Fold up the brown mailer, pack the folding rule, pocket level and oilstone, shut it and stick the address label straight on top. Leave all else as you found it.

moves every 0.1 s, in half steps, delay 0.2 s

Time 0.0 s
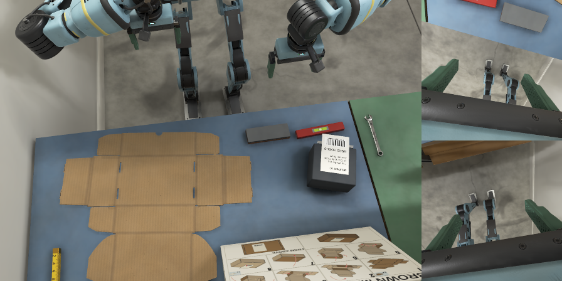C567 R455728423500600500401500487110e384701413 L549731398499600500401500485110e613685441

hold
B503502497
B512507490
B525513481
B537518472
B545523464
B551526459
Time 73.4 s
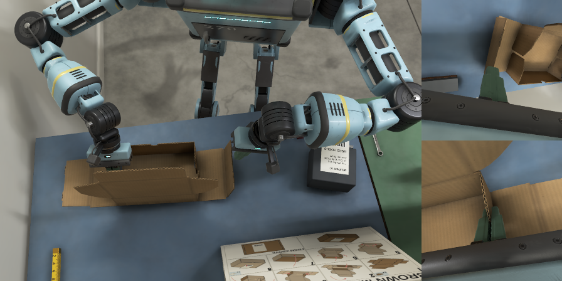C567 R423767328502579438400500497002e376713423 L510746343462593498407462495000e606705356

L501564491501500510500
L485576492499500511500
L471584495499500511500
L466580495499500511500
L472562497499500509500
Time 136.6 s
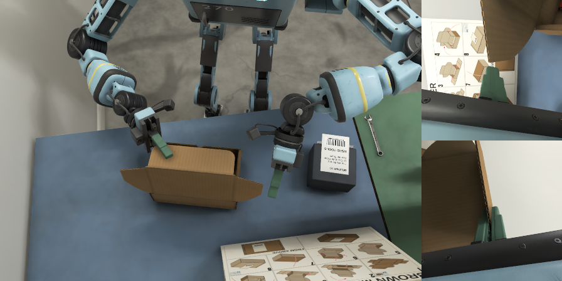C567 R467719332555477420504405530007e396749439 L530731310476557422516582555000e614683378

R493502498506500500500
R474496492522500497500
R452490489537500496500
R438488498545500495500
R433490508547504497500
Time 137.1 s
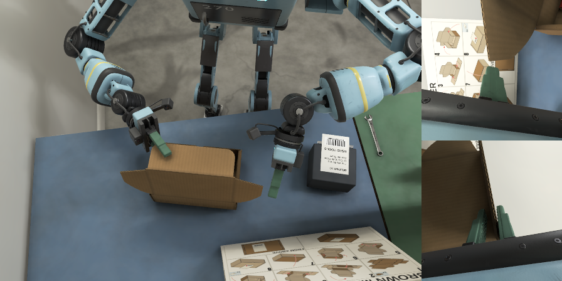C567 R465718331555482418503403524019e392744438 L530731310476557422516582555000e614683378

R432498512546510499500
R434510512544516504494
R441522507541524509500
R451530504539530514495
R456538500536534518500
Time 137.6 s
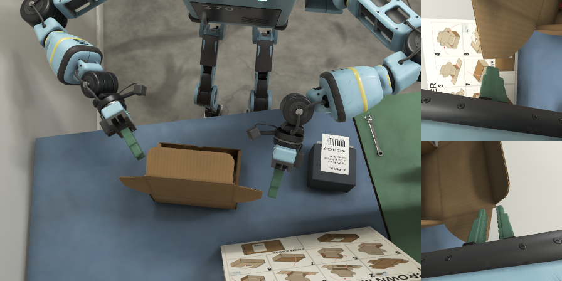C567 R449716332549512414500401486018e375712441 L530731310476557422516582555000e614683378

R458538495532534519494
R461536484529532518500
R465528465524528515500
R472522444518520511500
R482514441511512507500
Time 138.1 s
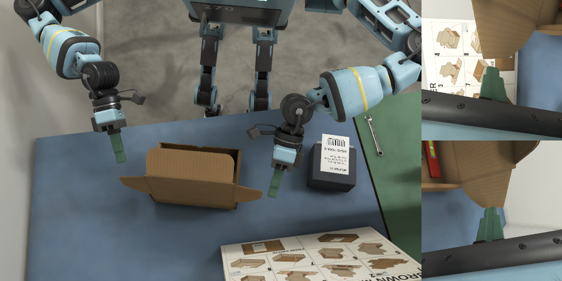C567 R435726331516549414504413451000e376707437 L530731310476557422516582555000e614683378

R490506465505506503500
hold
hold
hold
R507500483500496500500 L486500484500502500500
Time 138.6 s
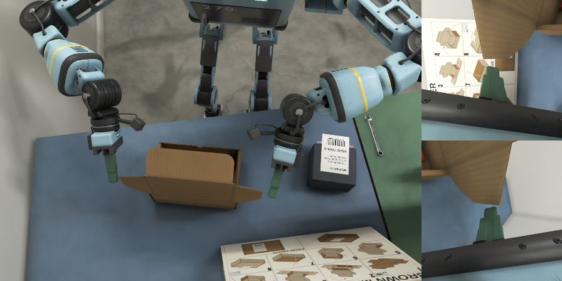C567 R431730321504558418502418442000e381707426 L530731310476557422516582555000e614683378

R513500470500494500500 L471500470500504500500
R516500480 L470502481
R518500496 L479502501
R516498516 L489498518
R518498528 L489498531
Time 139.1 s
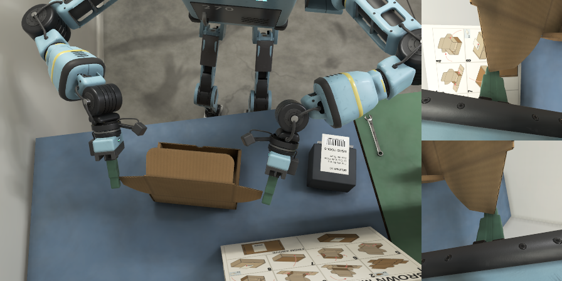C567 R433730317506558419504418442000e384707423 L525731306475557422517582555000e610683376

R524498532 L485498537
R527498531 L481498538
R529498524 L479500532
R529500516 L477502525
R532502508 L472502516
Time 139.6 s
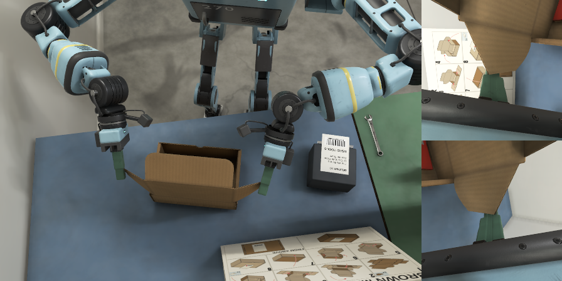C567 R435729323506558418504418443000e382708426 L524731312476557422517582555000e610683376

R532502502 L469504508
R534504499 L466506505e469492489
R534504499500500500510 L467506507501500497510e469494489
R530504502500500500507 L472508510501500497507e471498491
R525504506501500496509 L477512512504500505512
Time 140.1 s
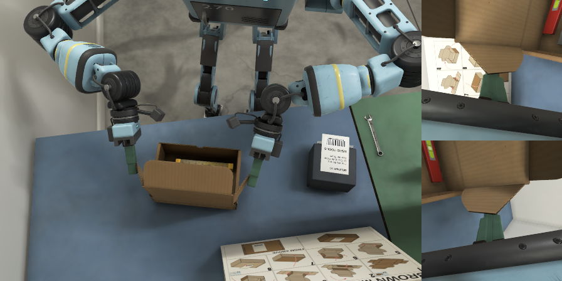C567 R444729326506557418504418443000e385709422 L516730317475557422517582554000e605682374

R519500506506504468500 L483508512514496529500
R515502506515506440529 L488506508529494555534
R503500501527506430500 L496500501545496563500
R496500499536500433530 L504500499553502556534
R494502494538490445500e499510504 L504502494549510545500
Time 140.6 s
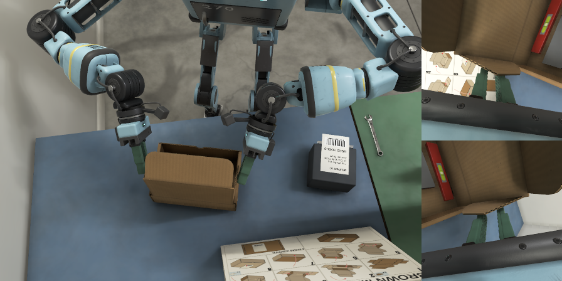C567 R450730327514559420489421440019e385711423 L511731320468558425504579561015e606687374

R496506489534482457500e517530488 L501506489543516534500e525528511
R501508489531478462504e530542475 L498506488539520529504e510552505
R508510491531472466500e538532464 L492508490537528523500e490570497
R516510492530466471500e545516451 L484508495534534520500e467576490
R521508493527464474489 L478508497532538519489e449568486
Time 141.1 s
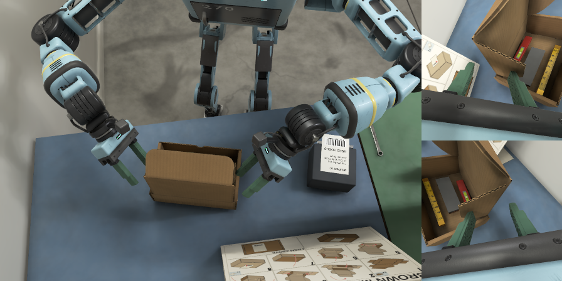C567 R448731325555564446462462416060e387717422 L512732317434564460482537591060e615696377

R530508490526462478500 L468508498531540517500
R542506486523464482478 L455508498528536514471
R543506483517478488500 L453508497517522507500
R536504481509494497480 L461504492509506501481
R524502483506502500500 L473500490506498498500
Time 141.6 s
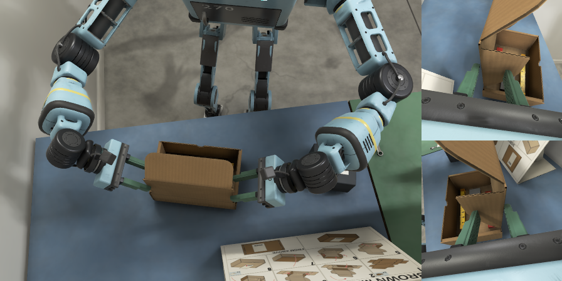C567 R455733323581557486488493401036e404717406 L505735316418557505511507599035e599711373

R516502486507504502491 L482500489506496498491
R507502489505504503492 L488500489504496499492
R503502490501502502496 L496500493499498498497
L496500495
hold
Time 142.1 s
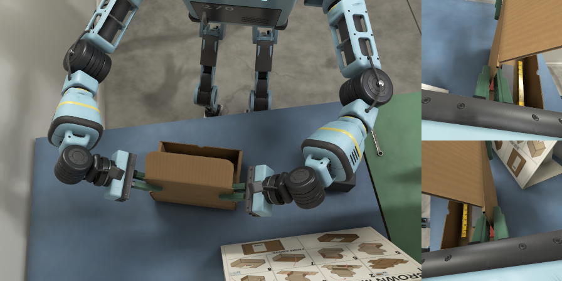C567 R460733319583555491489501401008e412715400 L499735313417555511512499599009e589710370

hold
hold
R503502501501500502513 L496500499497498499513
hold
hold
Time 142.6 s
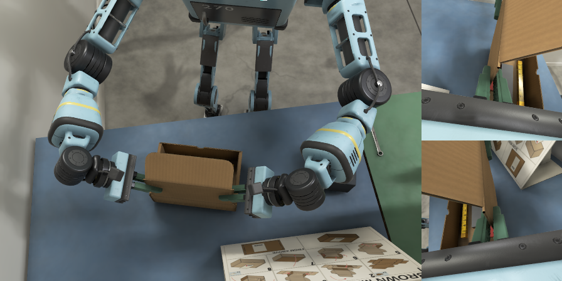C567 R460733318583555490489500401007e412714399 L499735313418556511513499599007e588710370

L499502498500498500497
L499502498500498500500
hold
hold
hold
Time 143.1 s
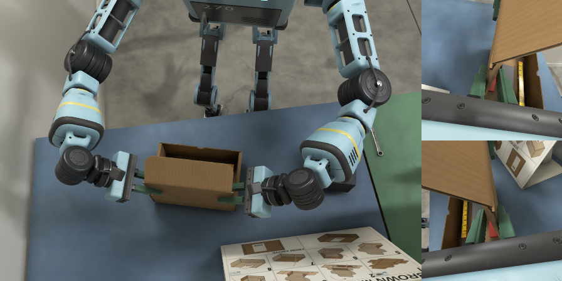C567 R461734318583556491489500401021e412715399 L498735313417556510512500599018e588710370

R496502501500500500508 L505502503500500500510
R487500506 L514502504
R475500513501502502522 L528500507499500498528
R458500520500502506500 L544500511498500494500
R445500525502500512527 L561500511498500488528
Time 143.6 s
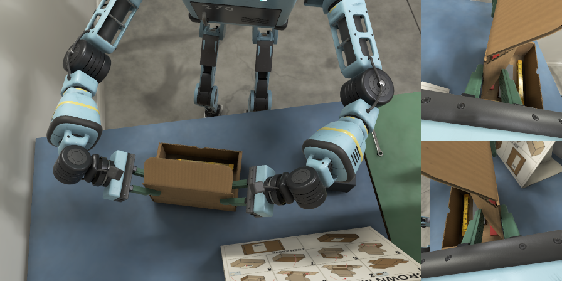C567 R459734319582556491489500401036e411715400 L500735314418556510512500599035e590711370

R432498523503498520500 L572498507497500480500e549472507
R444486521503500528527 L562502508499500477500e543466509
R475462521505500539500 L534512520498500482500e532484508
R507448521505500545526 L513522532499500485500
R529450516505500547500 L505524534498500488500
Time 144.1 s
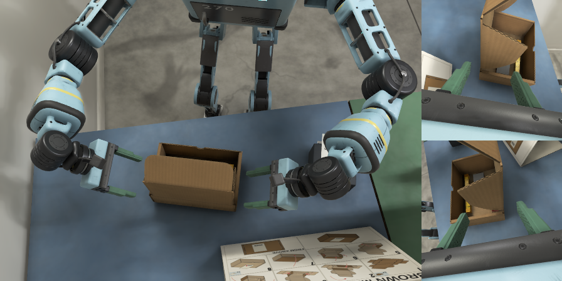C567 R444731325570571492488500401090e403712405 L516736316427568509512500599071e602706373

R543462509505500545500e529440473 L503526533498500488500
R558470502507498544500 L499528534500500487500
R568480496506498542500 L496526533499500485500
R582488491506500542500 L496526533497500486500
R589492489503500541500 L494526532497500486500
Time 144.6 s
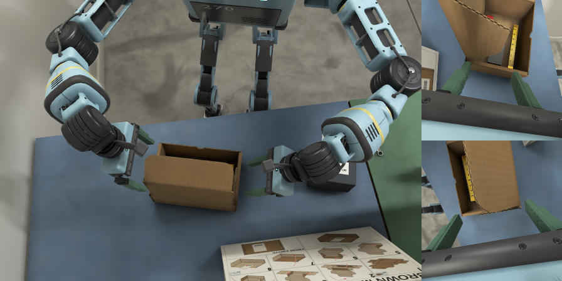C567 R455720328535594496489500401110e408696399 L517743326436576508512500599071e608706375

R591494488503500541500 L488530532499500485500
R573496490503500533500 L486526526498500488500
R536496494501500516500 L492514513
R506500498
R498500501500500500500
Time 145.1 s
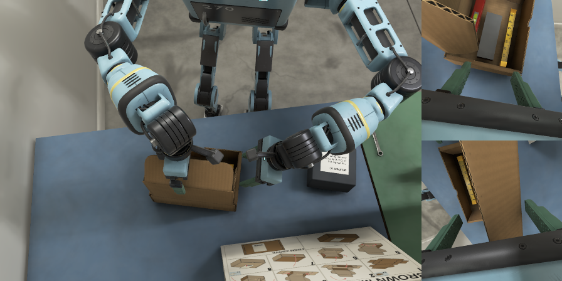C567 R476718325502600500488500401110e436685389 L514749333445583506512500599071e607706375

hold
R503506501 L500510500
R503516503500504500500 L496532501502502499500e496508499
R502520506500506500500 L494544502
R501512508 L496534501
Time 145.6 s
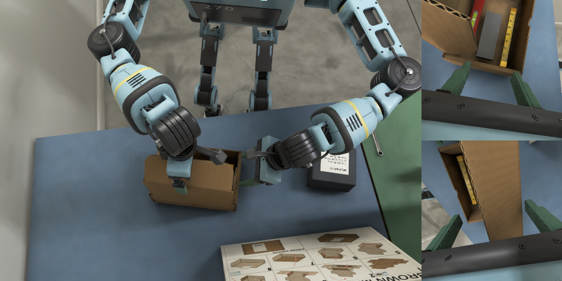C567 R477719326500600500488500401110e438685388 L514751334446584506512500599071e607706375

R503502520502500499500e477500508 L500522500
R506500542506500498500e468492507
R507504559510500499500e460488512
R509512571516500499500e460484514
R511520575518500498500e464486512 L503518501497500497500
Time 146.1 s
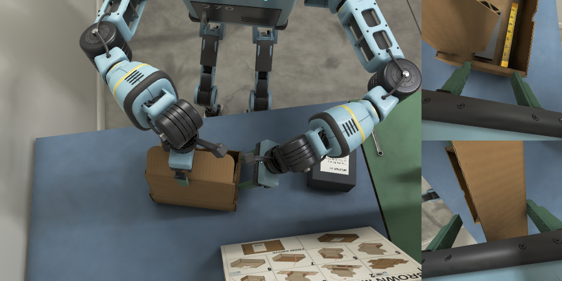C567 R478721333500600502486502401110e433686389 L513756334445583508512499599071e606708375

R509530569520500497500e472492510
R505534553518500496488e477500508
R504534530e486512503
R501538504504500499482
R497542472
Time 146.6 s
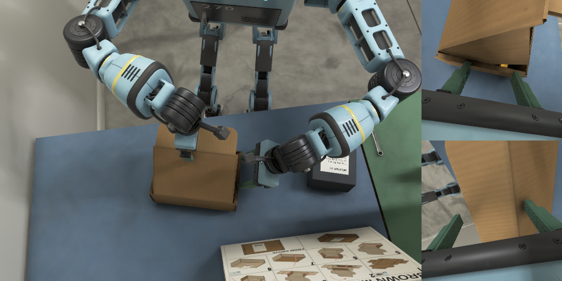C567 R480728350503599516486517402101e424683392 L513756334444583508512499599070e607708375

R494544458496500501500
R497538465486500503500 L500518500
R497530480476500504486
R498524488468500505500
R499522490466500505487
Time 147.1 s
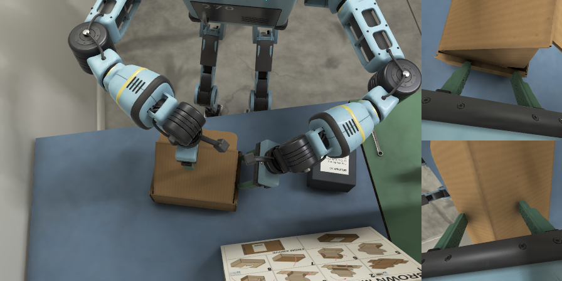C567 R480738344502599510486510402084e424689391 L513756334445583508512499599070e607708375

R498520488468500505500
R499518490473500503491e480496509
R497518491480500503500
R498520494484500503497
R499522498484500503500
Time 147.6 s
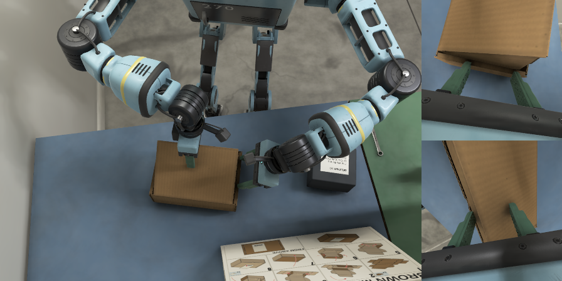C567 R480743342498598482486482403059e417689394 L513756334445583508512499599070e606708375

R500522500488500502500
R501522502492500501500
R499518504500500500500
R501512508512500498500
R501506515518500498522
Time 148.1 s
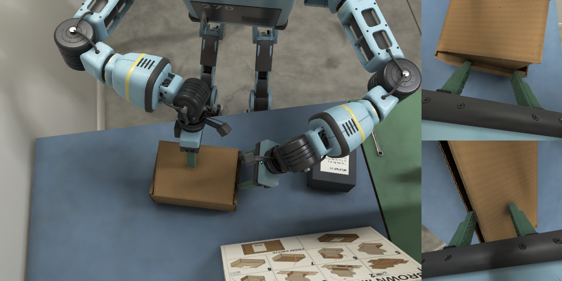C567 R480747343496595470486470406058e415690395 L513756334445583508512499599070e606708375

R501506523518500498500
R502508525515500499531
R503514520508500499500
R503522516
R503528514
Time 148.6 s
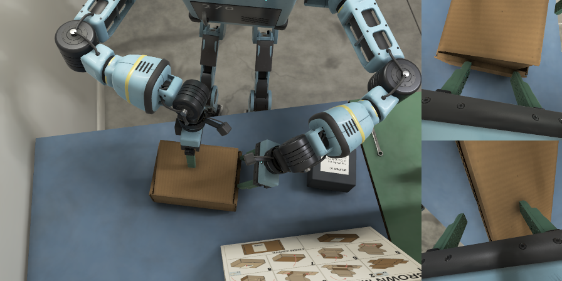C567 R480748348497598482486481403093e415692395 L513756334445583508512499599070e606708375

R502528512
R500532506
R501530502
hold
hold
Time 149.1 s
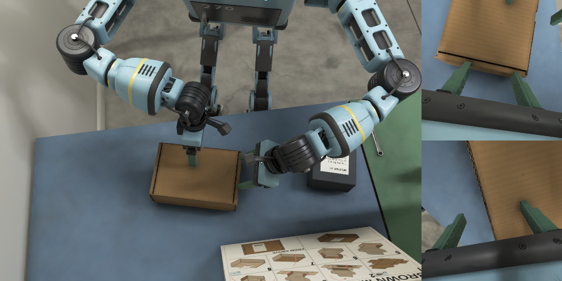C567 R481756352497598483486482403095e414695396 L513756334445583508512499599070e606708375

hold
R492478490503500497500e496482501 L502502499497500497491
R483450476507498496467 L502486499497500497482
R471440459508498493500 L499468498
R461452448509500490460 L500458500497500499491
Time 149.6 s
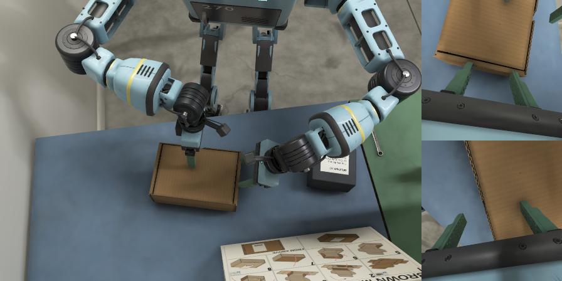C567 R480755351498599483486483403095e413695396 L513756334445583508512499599064e607708375

R452464438511500488460 L500460500
R448470429513500487460 L500462500500500500491
R445472426513500487460 L500460500
R452474432511498488468 L500464500
R469484460506498492500 L500478500
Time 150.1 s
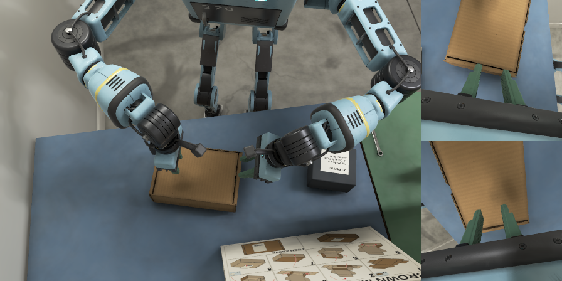C567 R468742334509599494485495401025e413692396 L513745334446584507512500599034e607704374

R489494485
hold
hold
hold
hold
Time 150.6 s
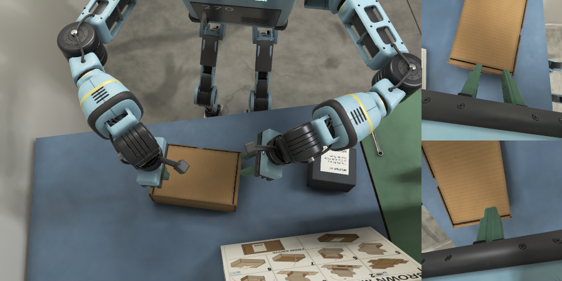C567 R462738326514599498486500401000e417691394 L513741334446584507512500599034e607702374

R500502500
R499502498
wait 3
R496500501 L496500499e497492499 B500500501
R488500502502502499500 L489500499500502500500 B499501503
R477502501502504499500e486494509 L480498496500504500500 B498503507
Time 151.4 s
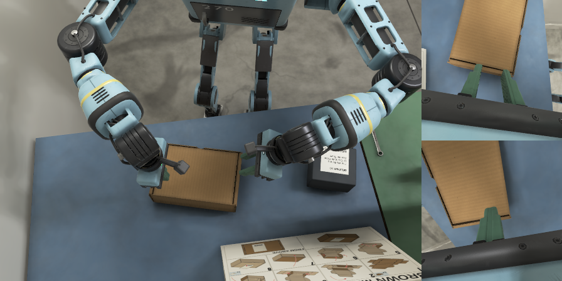C567 R462739326514599498486500401000e417692394 L513741334446584507512500599034e607702374

R472502503500504500500 L471500495500504500500 B497504510
R463498504498506501500 L463500496500504500500 B496505513
R453500505500506500500 L454500495500506500500 B495506516
R445500506500506500500 L449500492500508500500 B494507518
R441500507500508500500 L444500491498508501500 B493507520
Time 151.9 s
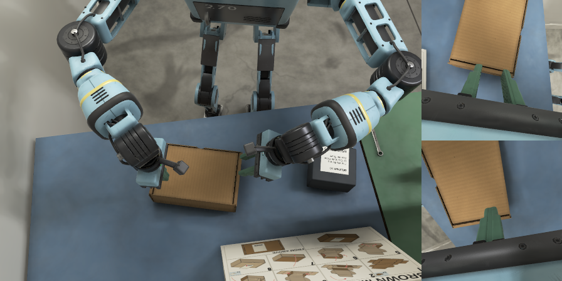C567 R462739326514599498485500401000e417691394 L513741334446584507512500599034e605701375

R439500508501510502500 L441500493498508501500 B493508521
R437500507501510502500 L439498493500508500500 B493508522
R439500506500508500500e463496523 L440500491500508500500e434488486 B494508522
R441500505500508500500e463494523 L442500490500508500500e435490490 B494507521
R442500505500508500500 L444500491500508500500 B494507520
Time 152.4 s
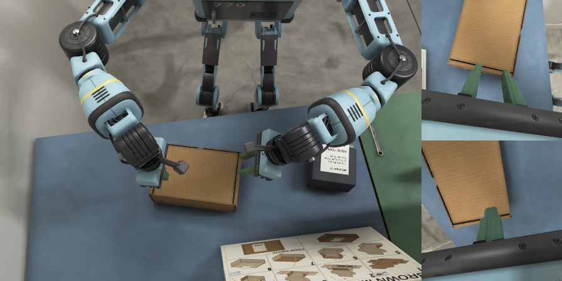C567 R462739326513599498485500401000e418692395 L513741334446584507513500599034e601701380

R448500507500506500500 L449502494500506500500 B494507518
R455500505500506500500 L458500495498506501500 B495506515
R465500503 L466500495 B496505513
R471502501500504500500 L473500494500502500500 B497503510
R482502502 L482500498500502500500 B498502506
